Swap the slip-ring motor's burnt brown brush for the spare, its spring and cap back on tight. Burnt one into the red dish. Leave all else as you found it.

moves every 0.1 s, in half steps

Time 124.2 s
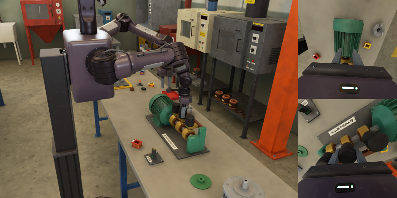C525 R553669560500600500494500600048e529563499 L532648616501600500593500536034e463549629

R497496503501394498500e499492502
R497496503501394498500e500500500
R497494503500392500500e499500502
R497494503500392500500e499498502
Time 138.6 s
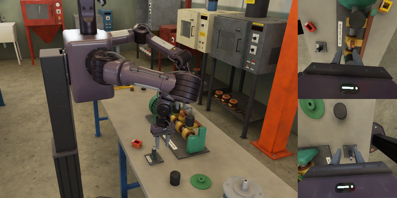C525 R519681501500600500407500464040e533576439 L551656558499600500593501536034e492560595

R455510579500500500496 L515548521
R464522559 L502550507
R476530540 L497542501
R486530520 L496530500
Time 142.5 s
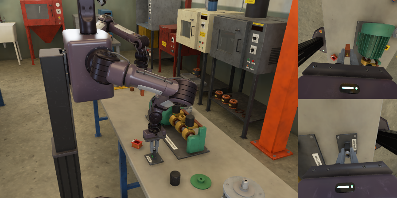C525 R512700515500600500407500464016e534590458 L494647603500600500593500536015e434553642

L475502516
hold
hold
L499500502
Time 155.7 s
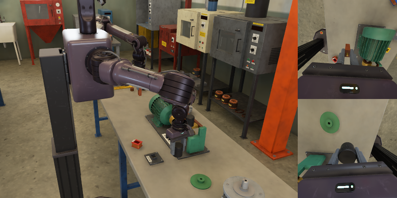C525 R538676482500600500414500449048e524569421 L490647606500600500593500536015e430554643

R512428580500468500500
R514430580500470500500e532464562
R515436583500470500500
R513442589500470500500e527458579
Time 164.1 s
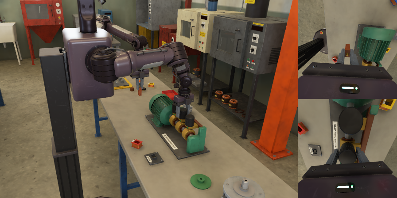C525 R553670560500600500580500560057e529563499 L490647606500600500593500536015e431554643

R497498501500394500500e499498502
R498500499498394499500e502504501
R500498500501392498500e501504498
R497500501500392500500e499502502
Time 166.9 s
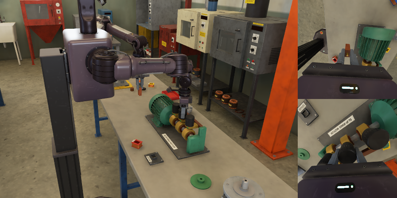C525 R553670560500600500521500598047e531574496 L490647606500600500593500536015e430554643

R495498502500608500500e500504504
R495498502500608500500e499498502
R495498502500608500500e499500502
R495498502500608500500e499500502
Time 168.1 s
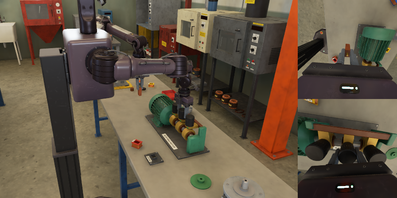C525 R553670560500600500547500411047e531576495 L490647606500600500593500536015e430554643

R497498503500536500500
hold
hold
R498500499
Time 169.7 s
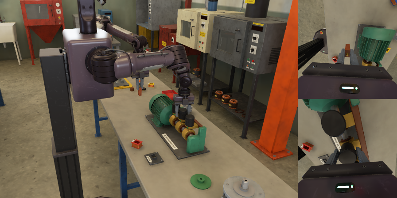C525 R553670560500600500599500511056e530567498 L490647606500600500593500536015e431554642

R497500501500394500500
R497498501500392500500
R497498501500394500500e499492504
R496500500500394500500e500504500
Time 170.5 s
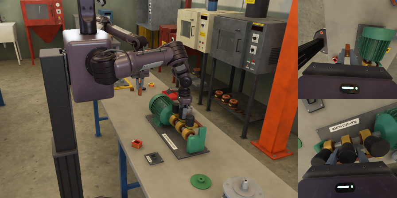C525 R553670560500600500483500599056e529564499 L490647606500600500593500536015e430555642

R497498501500392500500e499498502
R497498501500392500500e499498504
R496502500500392500500e499504502
R497500501500394500495e503504499
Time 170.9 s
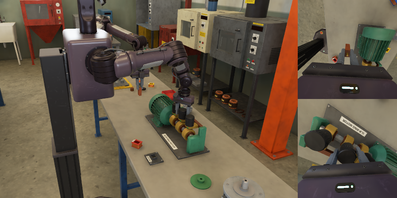C525 R553670560500600500412500547056e529563500 L490647606500600500593500536015e431554642

R498500499501394498500e501500498
R498500499500400500500e499500502
R497498501500438500500
R497498501500478500500e500504500
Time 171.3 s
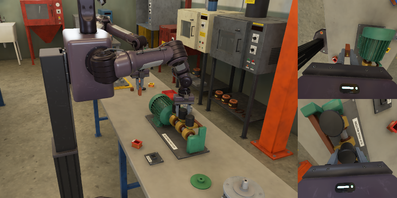C525 R553670560500600500400500492051e529563500 L490647606500600500593500536015e431554642

hold
R497500501500500500488
hold
hold
hold
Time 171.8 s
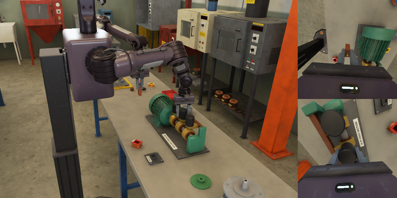C525 R553670560500600500400500490048e529563500 L490647606500600500593500536015e431554643

R496500500500508500491
R496500500500546500500
R496500500500586500500
R496500500500604500500
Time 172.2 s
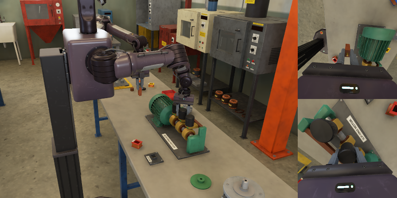C525 R553670560500600500406500533048e530566498 L490647606500600500593500536015e431554643

R496500500500608500500
R496500500500608500500
R496500500500608500500
R495500502500608500500
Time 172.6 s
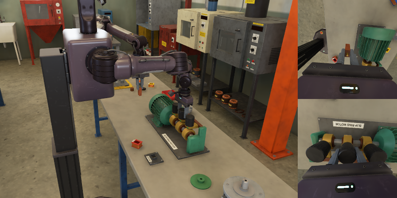C525 R553670560500600500459500591048e531572496 L490647606500600500593500536015e431554643

R496500500500608500500e501518498
R495500502500608500500
R495500502500608500500e499506502
R495500502500606500500e499498504
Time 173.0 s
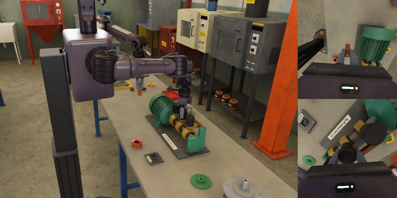C525 R553670560500600500539500592048e531575495 L490647606500600500593500536015e430554643

R495500502500606500500e499500504
R495500502500608500500e499500504
R495500502500608500500e499498504
R495500502500606500500e498504499
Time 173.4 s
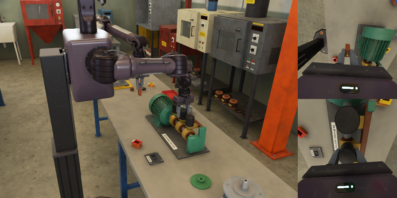C525 R553670560500600500594500535048e531575495 L490647606500600500593500536015e430554643

R495500502500606500500e498504499
R495500502500608500500e499500504
R497500503500608500500e497502503
R497500503500608500500e497504501
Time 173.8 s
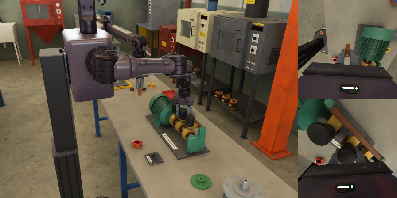C525 R553670560500600500594500465048e530575496 L490647606500600500593500536015e430554643

R497500503500606500500e497500501
R497500503500606500500e498504499
R497500503500600500510
R497500503500562500509
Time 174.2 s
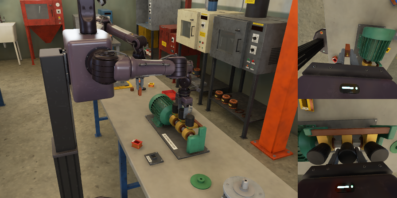C525 R553670560500600500536500407048e530577496 L490647606500600500593500536015e430555642

R497500503500522500500
hold
hold
hold
hold
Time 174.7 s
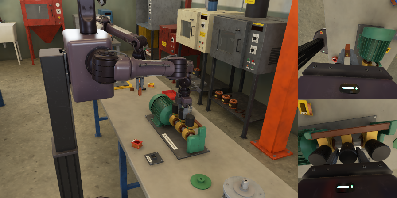C525 R553670561500600500532500405057e530577496 L490647606500600500593500536015e430555642

hold
hold
R498500499500458500500e499486502
R498500499500414500500
R496498500501400498500 L497500501
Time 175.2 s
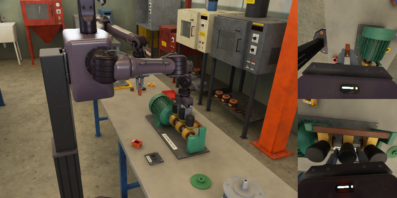C525 R553670560500600500560500420057e530575496 L490647606500600500593500536015e431554642

R495498502500398500500
R497500501500398500500e496474509
R497500501500398500500
R498498499500398500500
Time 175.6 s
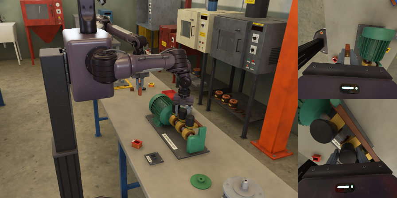C525 R553670560500600500599500485057e530569497 L490647606500600500593500536015e431554642

R497498501500398500500
R497500501500398500500e495470513
R497500501500398500500
R497498501500400500500e499494504
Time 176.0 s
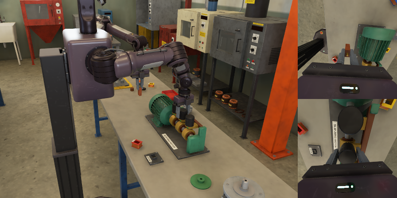C525 R553670560500600500581500559057e529563500 L490647606500600500593500536015e431554642

R497498501501400498500e501506496
R498500499501398498500e501500498
R497500501500398500500e502500501
R496500500500398500500e497504503
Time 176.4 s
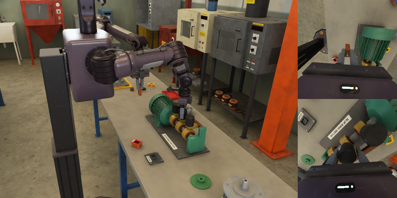C525 R553670560500600500517500598057e529563499 L490647606500600500593500536015e431554642

R496500500498398499500e502506501
R497498501500398500500
R497500501500398500500e499500502
R497500501500398500500e500508500
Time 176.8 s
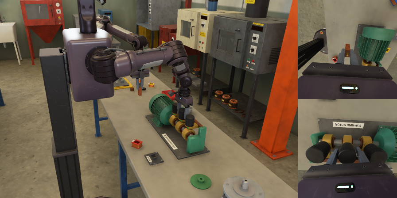C525 R553670560500600500452500588057e529563500 L490647606500600500593500536015e431554642

R497498501500398500500e500504500
R497498501500398500500e500504500
R497500501500398500500
R497500501500398500500e499498502
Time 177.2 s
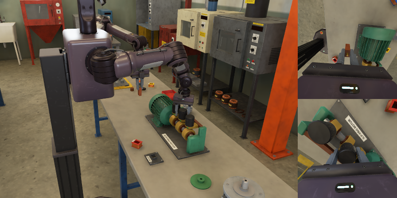C525 R553670560500600500404500529057e529563500 L490648606500600500593500536015e431554642

R497498501500398500495e500506500
R498500499500398500500e503504497
R498500499500406500500e503500499
R497500501500442500500
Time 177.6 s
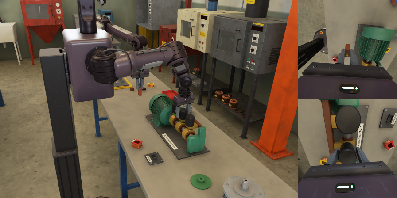C525 R553670560500600500415500447053e529563500 L490647606500600500593500536015e431554642

R497500501500480500500
hold
R497498501500500500484
hold
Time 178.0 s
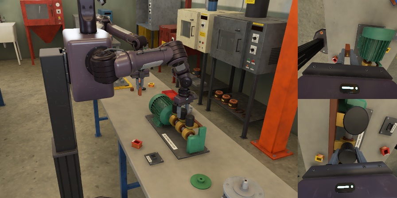C525 R553670560500600500420500440048e529563500 L490647606500600500593500536015e431554642

hold
hold
R497498501500508500500
R497498501500542500500
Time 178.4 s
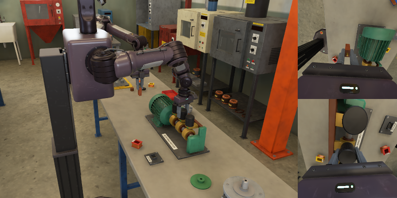C525 R553670560500600500417500445047e529563500 L490647606500600500593500536015e431554642

R497498501500580500500
R497498501500598500500
R496498500500600500500
R496498500500602500500
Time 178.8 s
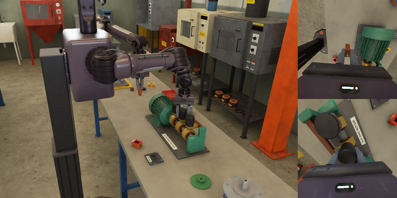C525 R553670560500600500400500505047e530569497 L490647606500600500593500536015e431554642

R496498500500602500500
R496498500500600500500
R496498500500600500500
R496498500500602500500e501514498
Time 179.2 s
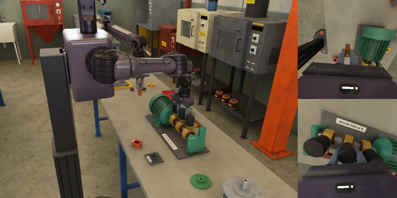C525 R553671560500600500439500579047e531574496 L490647606500600500593500536015e431554643

R496498500500600500500e500504504
R496498500500600500500e500502504
R495498502500600500500e499502504
R495498502500600500500e500504506
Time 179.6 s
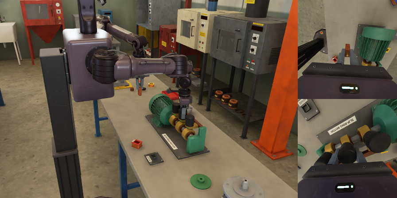C525 R553671560500600500511500599047e531575495 L490647606500600500593500536015e431554642

R495498502500600500500e500502506
R495498502500602500500e499498504
R495498502500602500500e500502506
R495498502500600500500e500500506
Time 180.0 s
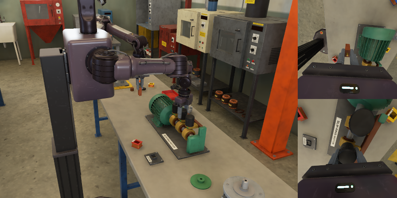C525 R553671560500600500577500564047e531575496 L490647606500600500593500536015e431554643

R495498502500602500500
R495498502500602500500e498504499
R495498502500600500500e499496504
R497498503500590500500e497498501
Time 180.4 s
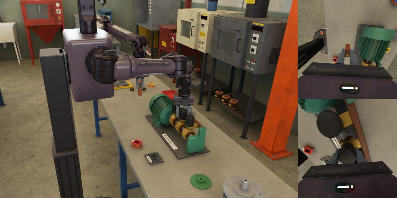C525 R553671560500600500600500494047e531575496 L490647606500600500593500536015e430554642

R497498503500582500500e499500504
R497498503500570500500
R497498503500558500500e498506499
R496498500500550500500e500500500
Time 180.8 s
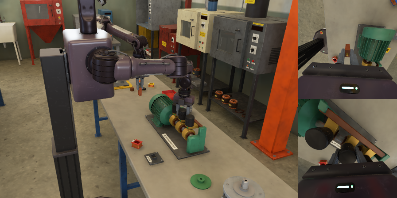C525 R553671561500600500586500450048e530576496 L490647606500600500593500536015e430554643

R496498500500544500500e498492499
R493498497500528500500
R494498500
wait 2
R494498500500504500515
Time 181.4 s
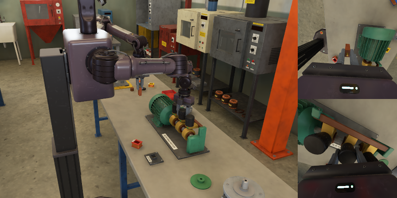C525 R553671560500600500578500437048e531575496 L490647606500600500593500536015e430554643

hold
hold
hold
hold
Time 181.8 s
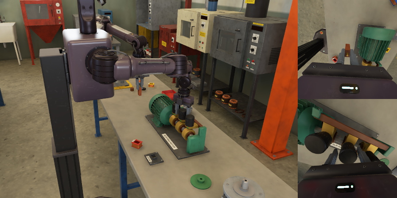C525 R553670560500600500577500436063e531575495 L490647606500600500593500536015e430554642

hold
R500492500
R499474502
R497454501e503460497
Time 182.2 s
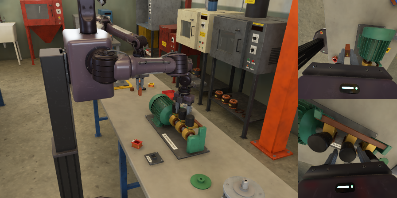C525 R553667561500600500577500436063e531574495 L490647606500600500593500536015e431554642

R496440500e503444497
R496428494e504436489
R492420486e503430482
R489420468e506430464
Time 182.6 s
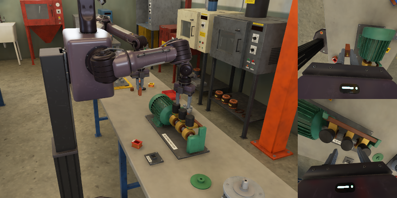C525 R552651558500600500577500436063e532559492 L490648606500600500593500536015e431554642

R484432447e508434441
R482446435e508446435
R480462434e506462434
R482472446
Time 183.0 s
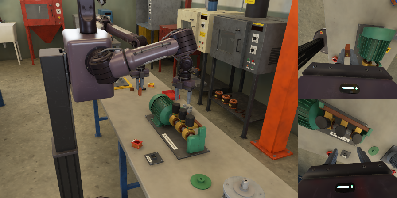C525 R549641546500600500577500436063e534547478 L490647606500600500593500536015e431554642

R485476460
R489484474
R494494489
hold
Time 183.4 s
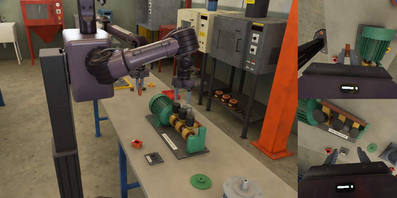C525 R547637539500600500577500436063e534545471 L490647606500600500593500536015e430554643

hold
hold
hold
B498503497
B495509490
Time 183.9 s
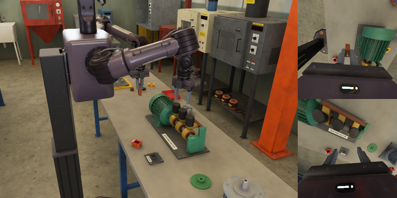C525 R548637539500600500577500436063e533545471 L490647606500600500593500536015e430554643

B492516483
B489522476
B486528470
B484533463
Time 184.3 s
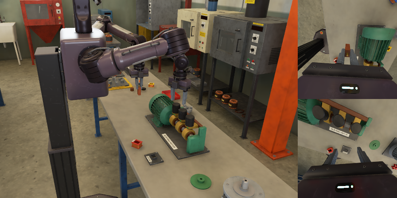C525 R541637538500600500572500431063e523545471 L488648609500600500596500529015e431555649

B482538458
R500498492 B480543453
B478548448
B476552443
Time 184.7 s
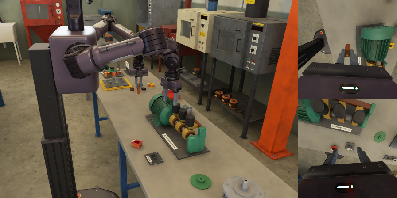C525 R532638537500600500563500422063e501545471 L488648613500600500598500518015e437554662

B474555440
B473558437
B473561435
B472563433
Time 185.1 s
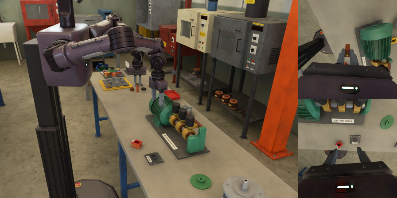C525 R513637536500600500545500411063e473545478 L486647620500600500600500496015e446554677

B472564431
B472563432
B472563433
B472561434
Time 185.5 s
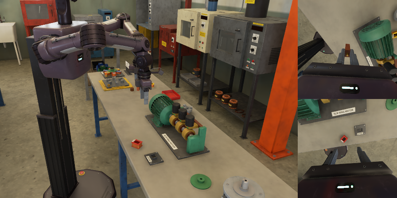C525 R496637540500600500525500403063e445545491 L487647628500600500597500476015e460554691

B473560436
B475557439
B476554442
B477550446
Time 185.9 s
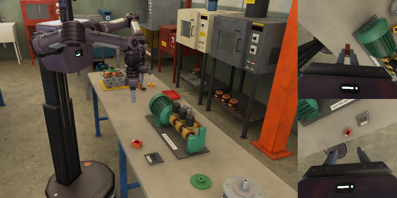C525 R482638546500600500507500400063e422545508 L490648634500600500591500458015e475554701

B479545450
B481541455
B482536461
B485530467
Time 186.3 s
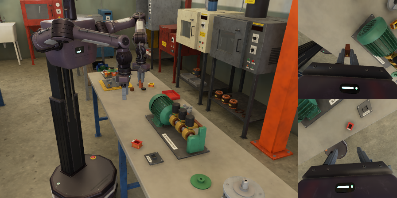C525 R471637553500600500493500400063e407545523 L491648639500600500584500445015e487554707

B488524473
B491518480
B494512487
B497505494
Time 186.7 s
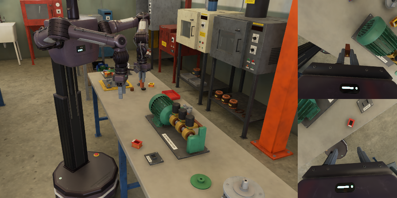C525 R467637556500600500486500401063e400545531 L493648641500600500580500440015e492554709

hold
hold
hold
hold
